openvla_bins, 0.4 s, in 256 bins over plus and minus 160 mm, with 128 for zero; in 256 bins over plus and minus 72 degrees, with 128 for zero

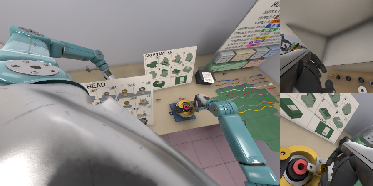R 369 81 623, 1 52 85, 22 -83 51, 9, tips 16 30 107, 18 64 108, 7 44 68. L -201 -54 701, 0 53 85, -75 -56 35, 11, tips 17 -28 107, 18 -66 107, 6 -44 74. Base. Head 39 58. Camera 674, 0 -53 -85

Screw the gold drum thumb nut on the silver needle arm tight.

128 127 128 127 119 113 26 124 118 132 126 136 131 128 128 128 128 128 128 128 128 128 31 128 128 128 128 128 128 128 128 128 128 128 128 128 128
